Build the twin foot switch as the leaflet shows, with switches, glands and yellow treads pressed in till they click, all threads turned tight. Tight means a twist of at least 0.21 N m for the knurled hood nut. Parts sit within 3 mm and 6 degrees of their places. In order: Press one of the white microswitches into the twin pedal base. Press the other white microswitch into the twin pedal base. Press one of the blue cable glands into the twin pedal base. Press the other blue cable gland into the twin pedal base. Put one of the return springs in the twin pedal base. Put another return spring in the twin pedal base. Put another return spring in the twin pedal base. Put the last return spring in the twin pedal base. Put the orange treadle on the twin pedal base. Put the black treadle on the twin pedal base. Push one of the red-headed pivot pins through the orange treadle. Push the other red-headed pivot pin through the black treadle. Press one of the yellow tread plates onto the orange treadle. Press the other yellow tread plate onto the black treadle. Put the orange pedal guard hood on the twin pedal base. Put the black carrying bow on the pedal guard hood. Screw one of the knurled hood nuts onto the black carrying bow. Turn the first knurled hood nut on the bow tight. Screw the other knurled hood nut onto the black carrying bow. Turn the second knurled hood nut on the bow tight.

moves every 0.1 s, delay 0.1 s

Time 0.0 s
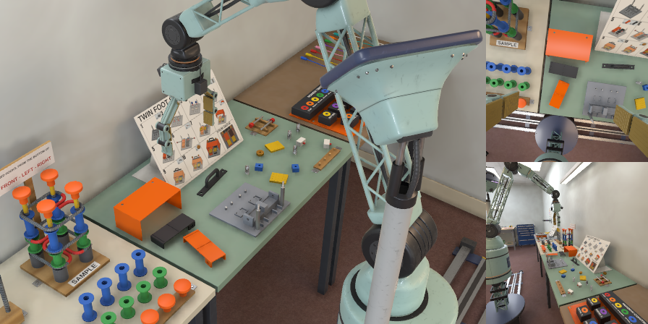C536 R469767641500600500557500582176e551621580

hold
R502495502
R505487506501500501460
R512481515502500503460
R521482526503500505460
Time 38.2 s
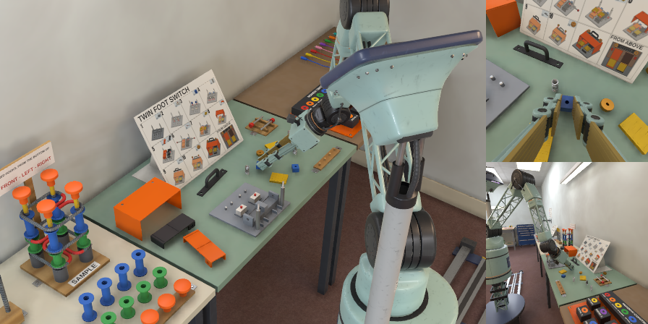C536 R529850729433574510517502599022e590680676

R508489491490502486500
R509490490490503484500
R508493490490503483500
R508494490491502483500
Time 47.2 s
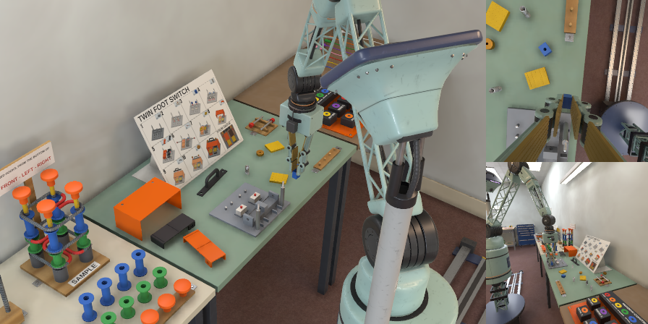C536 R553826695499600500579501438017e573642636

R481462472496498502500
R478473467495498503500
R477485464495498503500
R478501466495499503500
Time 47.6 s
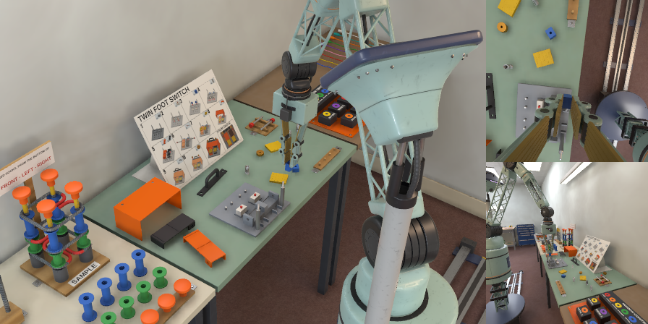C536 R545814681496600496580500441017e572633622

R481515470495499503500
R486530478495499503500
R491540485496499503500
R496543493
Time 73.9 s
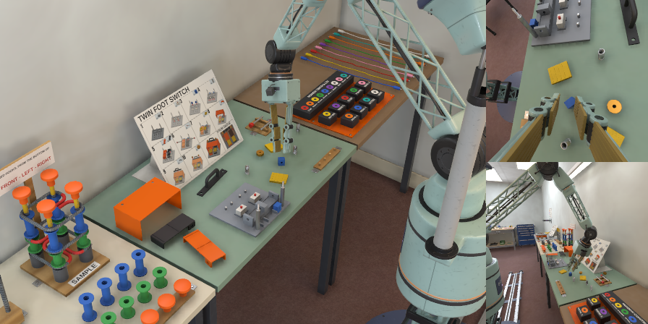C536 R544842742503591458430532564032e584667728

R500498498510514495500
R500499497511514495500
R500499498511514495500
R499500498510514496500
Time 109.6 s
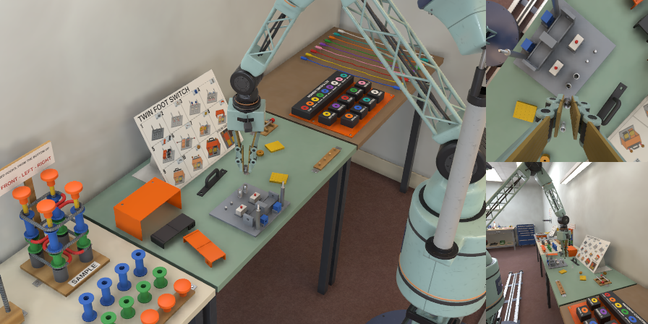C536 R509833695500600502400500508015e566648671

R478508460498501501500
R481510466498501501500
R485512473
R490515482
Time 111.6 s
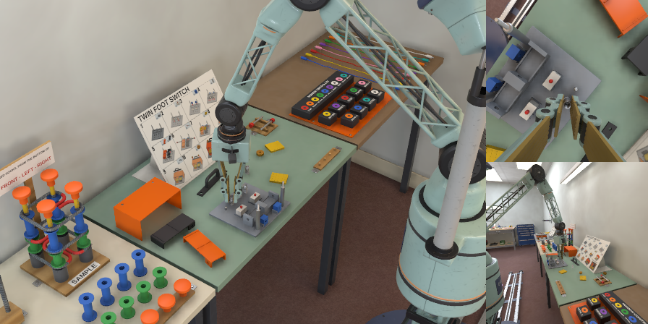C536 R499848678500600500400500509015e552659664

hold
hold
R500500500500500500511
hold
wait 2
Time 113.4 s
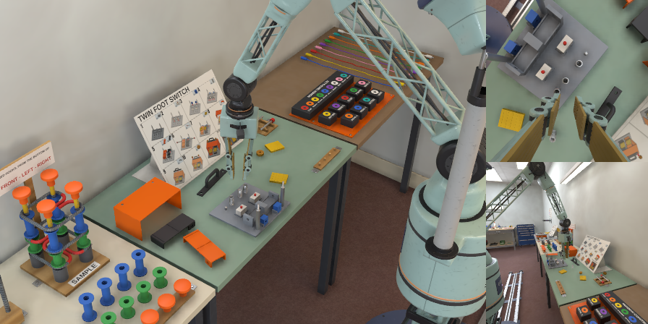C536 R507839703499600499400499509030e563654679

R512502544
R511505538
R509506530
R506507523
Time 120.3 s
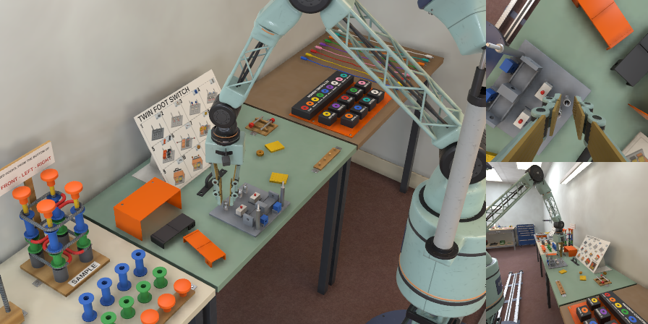C536 R495844671500600500400500509029e551658658

R491492476500489500537
R490493468500485500500
R488496464500483500500
R487497461500482500500
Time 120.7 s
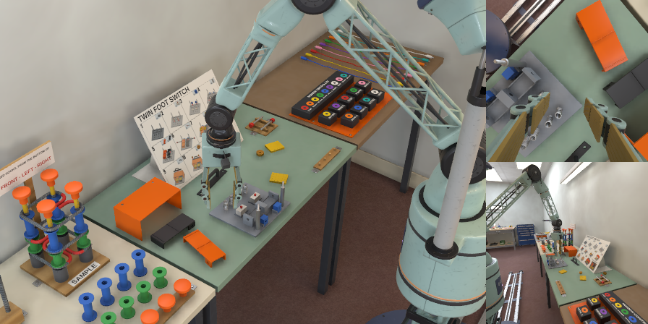C536 R491841660500600501400500491072e552656651

R486498461499482500500
R487500460499481500500
R488501461499482500500
R487503462499482500500
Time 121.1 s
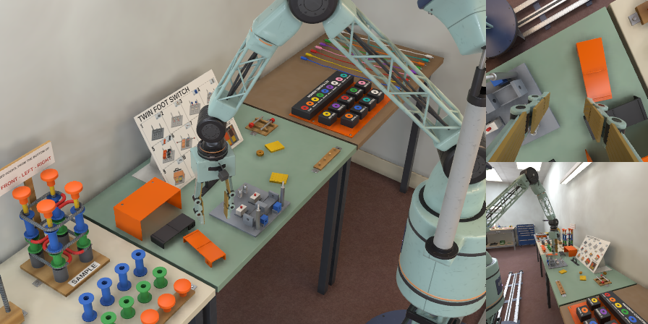C536 R486840643500600501407501464072e550657640

R488504465499483500500
R490505469499486500500
R492506475498489501500
R494507480498491501500
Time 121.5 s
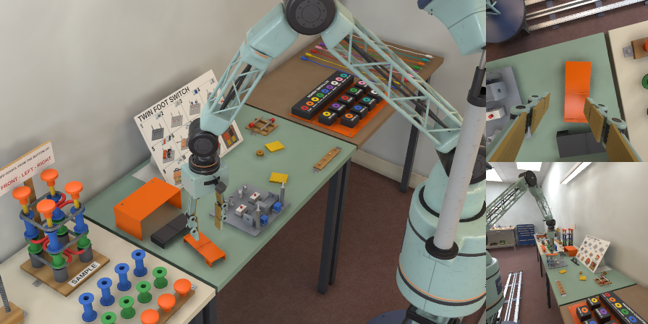C536 R481842629501600502418501443072e547660630

R496507487499493501500
R497507492499496500500
hold
hold
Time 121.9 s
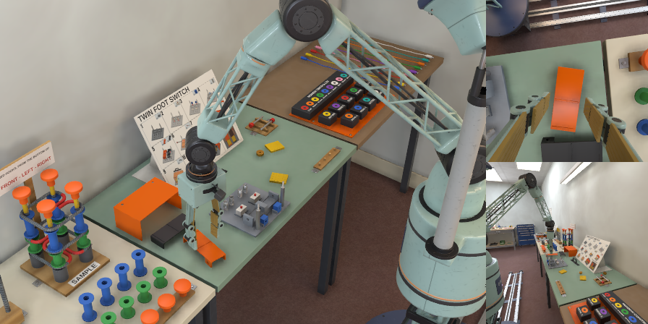C536 R479845624501600501423501436072e544663626

hold
R500500500
R500502499
R501506500
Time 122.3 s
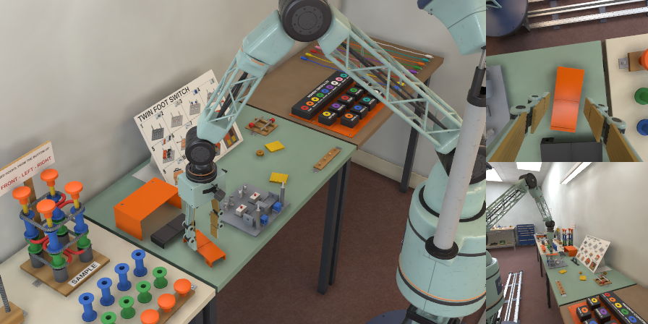C536 R479845624500600500423500436072e544663627

R502511500500500501500
R501512500
R500511500
R500508500
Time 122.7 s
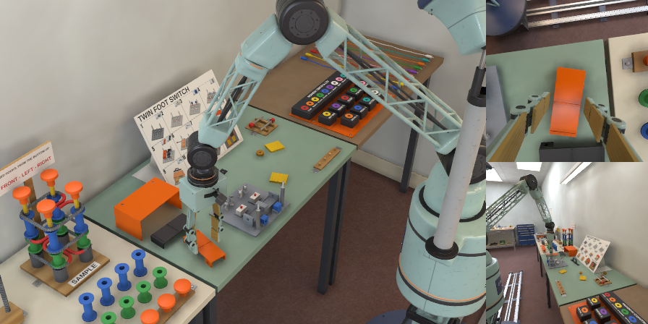C536 R479849624499600500423500436072e543665627

R501506500
hold
R500501500
hold
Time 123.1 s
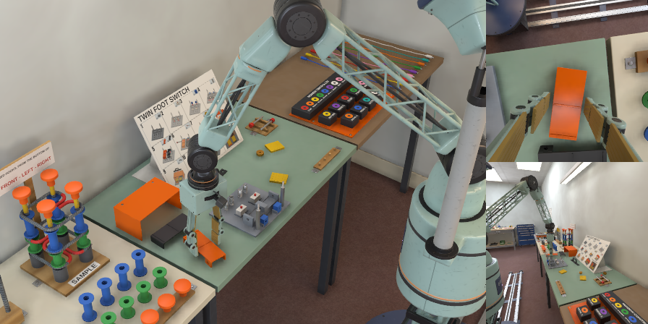C536 R480851624499600500423500436072e542666627

R500500500500499500460
R500501500500499500460
R500500500500500500460
R500500500500500500460
R500500500500500500490
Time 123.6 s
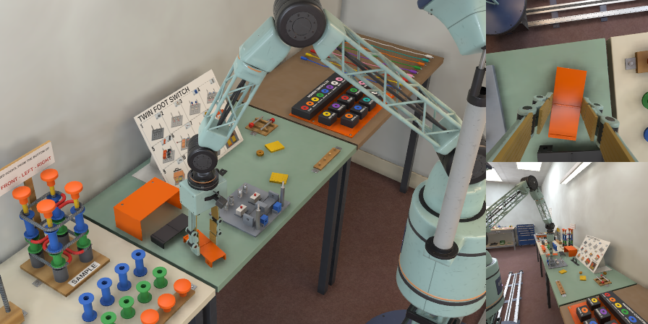C536 R479852624499600500423500436057e541666627

R500500500500500500490
R500500500500500500490
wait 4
R500490500
R500479501
R503466505
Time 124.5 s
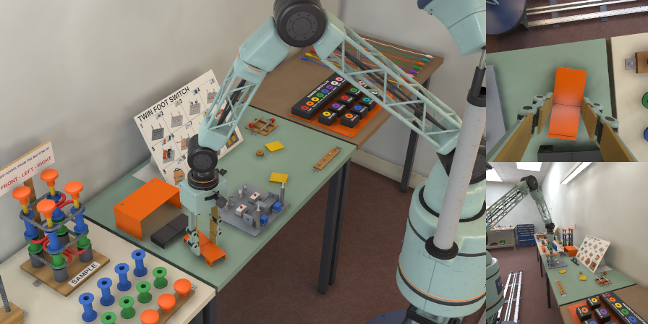C536 R479851624499600500423499436057e542665627

R506458510500499500500
R513456519500498499500
R518459527500497499500
R522467534500496499500
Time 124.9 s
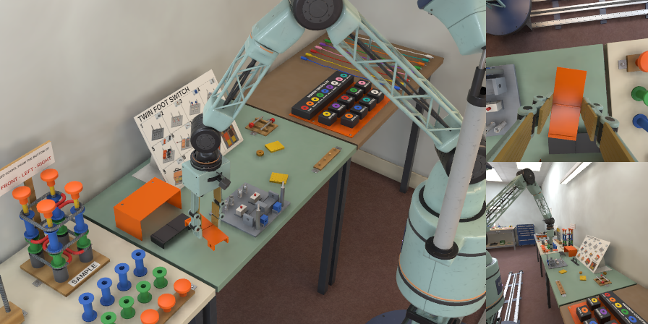C536 R483832629499600500425499434057e556651632

R526473538500495499500
R527479542501495499500
R528485543501495499500
R529490544501495499500
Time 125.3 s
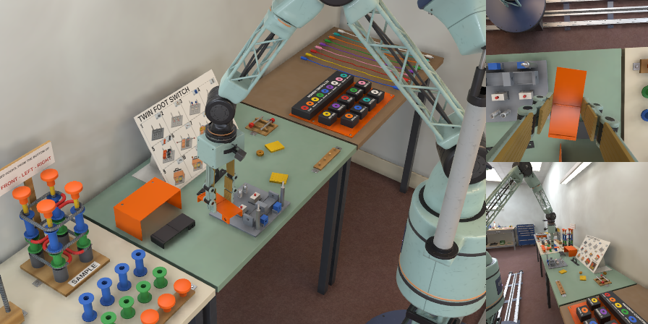C536 R494822646498600499430498429057e567642642

R529493545502494499500
R529498545502494498500
R529503544502495498500
R529510543501495499500
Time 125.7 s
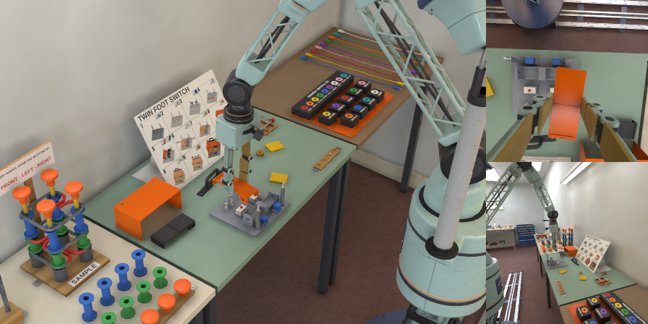C536 R505820662498600499435498424057e573638650

R528515541501495499500
R523522534502496499500
R516526526502497499500
R509527515
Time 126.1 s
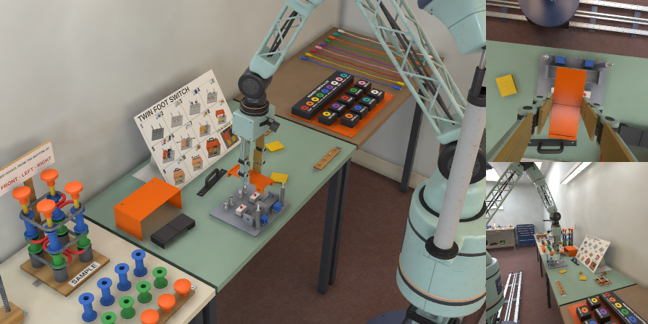C536 R517828681498600499441498419057e573641664

R504524507
R501519501
R501512500
R500505500
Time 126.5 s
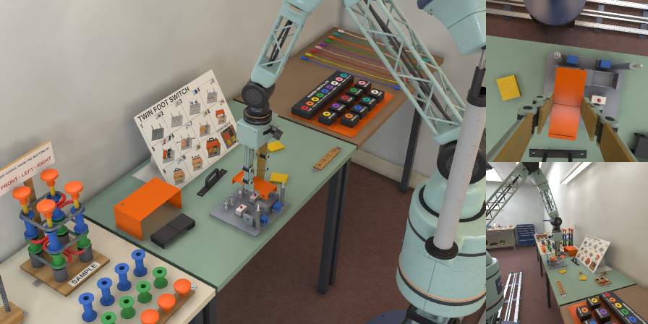C536 R519837684499600500442500419057e568646667

hold
hold
R500501499
R500503499
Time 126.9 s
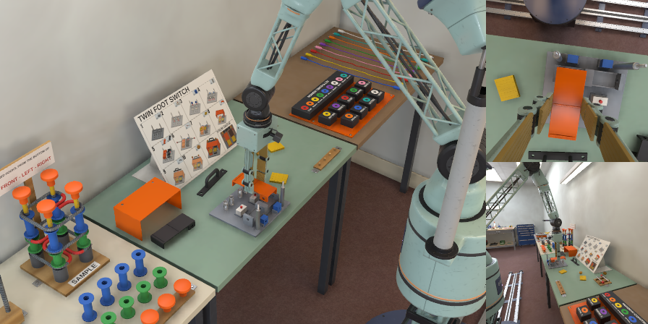C536 R519838684499600500442500419057e567647667

R499505500
R500506500
R500507500
R500507500
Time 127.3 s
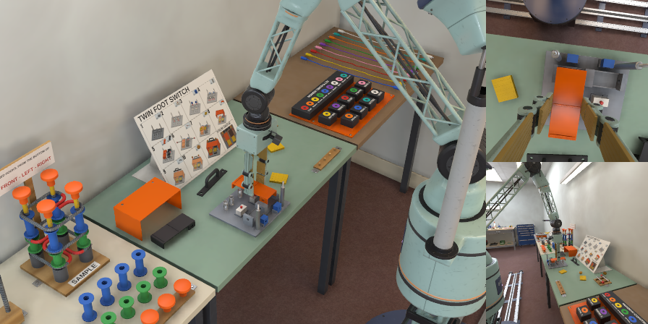C536 R519841683499600500442500419057e564649668

R500507500
R500506500
R500505500
R500503500
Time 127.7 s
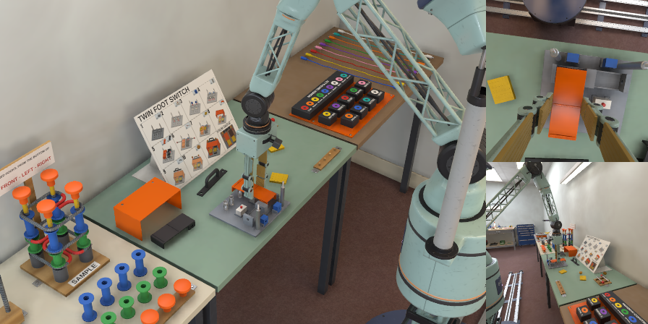C536 R519844683499600500442500419057e563650668

R500503500
R500502500
hold
R500500500
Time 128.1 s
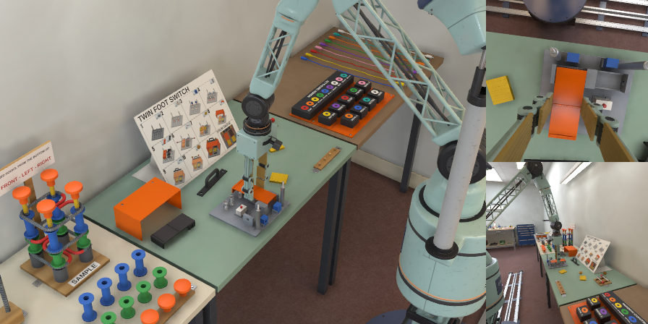C536 R519845683499600500442500419057e562651669

hold
hold
R500501500500500500511
hold
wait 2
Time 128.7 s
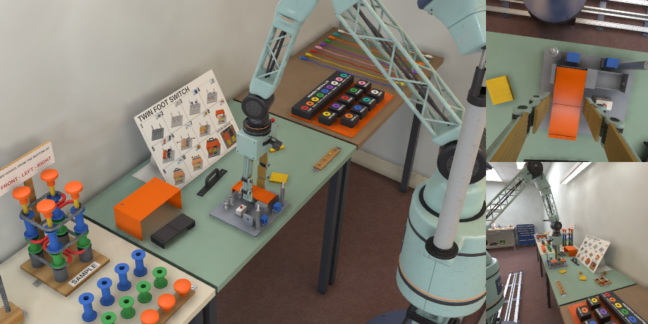C536 R519845683499600500442500419068e561651669

hold
hold
R500491500
R498482499500500500540
R491478494500500500540
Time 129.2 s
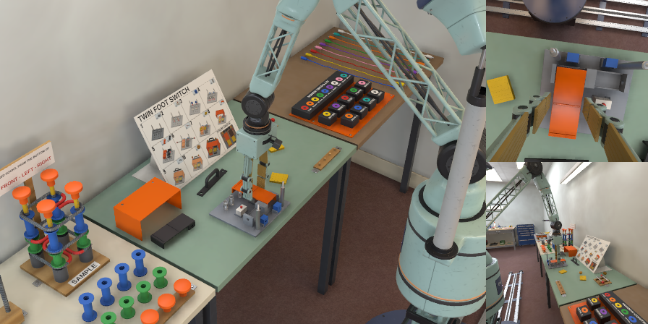C536 R519843683499600500442500419068e562651668

R481481489500501500540
R468485482500501499540
R459488476500501499540
R453493472500501500540
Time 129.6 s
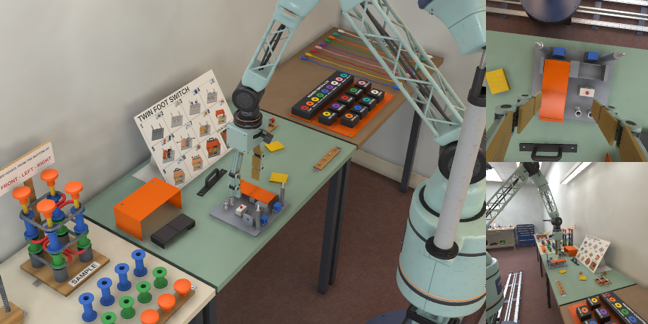C536 R506835676500600501441500419108e563648660

R452496472499501501540
R452499472499502501540
R451501472499502501540
R451504471499501501528
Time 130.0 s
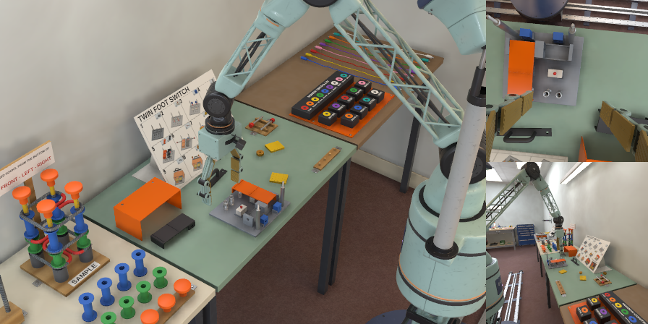C536 R486834664501600501439501421149e554654652

R451506472499501502500
R452510472
R454513472500501502500
R458516475499501502500
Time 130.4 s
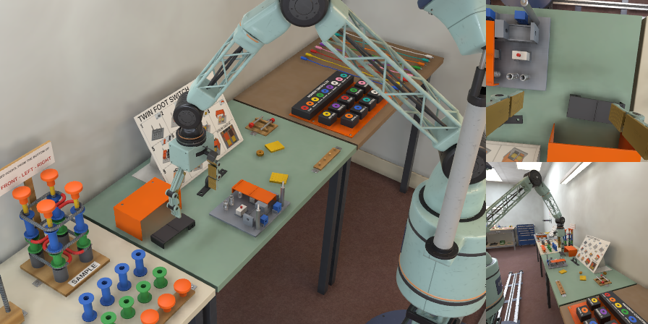C536 R466837652502600501437502422163e543665644

R464519479499501502500
R473520485499501503500
R481521489
R490517495
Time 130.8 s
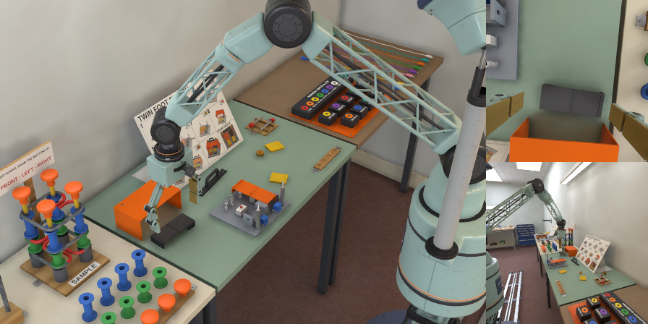C536 R454844645502600501436502423163e536673640

R496513499
R499506500
hold
hold
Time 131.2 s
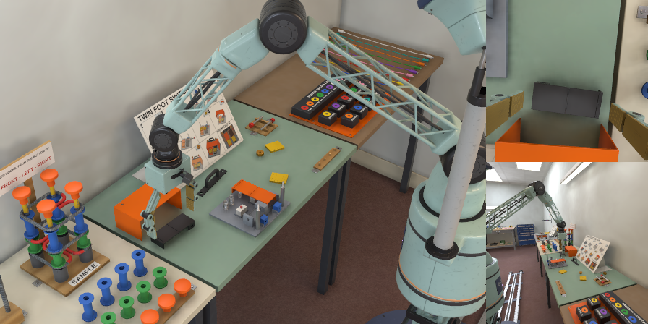C536 R452848644500600500436500423163e533677640

hold
R501507500
R502514499
R501518499
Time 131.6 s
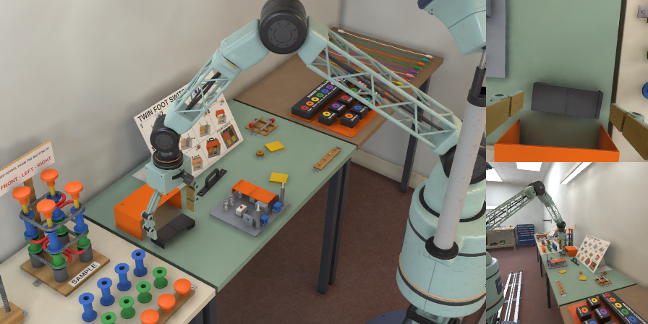C536 R453850644500600500436500423163e533678640

R500516500
R500511500
R500507500
R501503500
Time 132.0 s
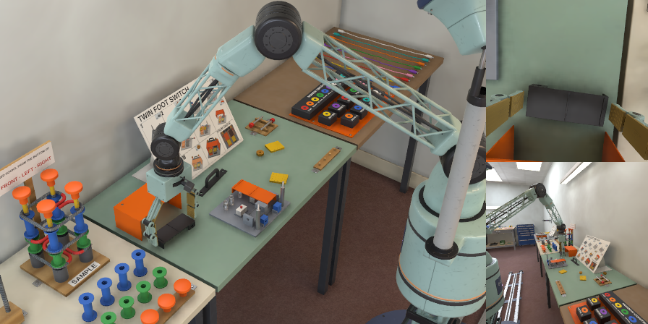C536 R453856644500600500436500423163e530682640

hold
hold
R500500500500500500460
R500501500500500500460
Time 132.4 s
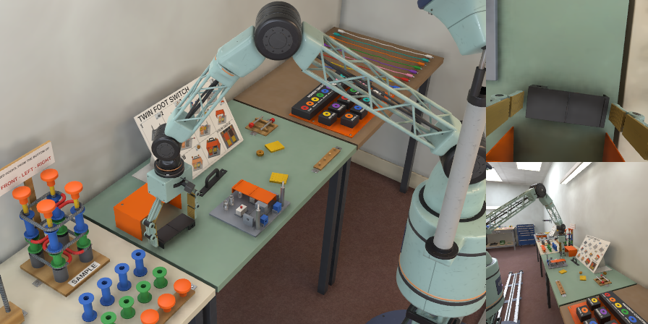C536 R453857644500600500436500423162e530682640

R500500500500500500460
R500500500500500500460
R500500500500500500490
R500500500500500500490
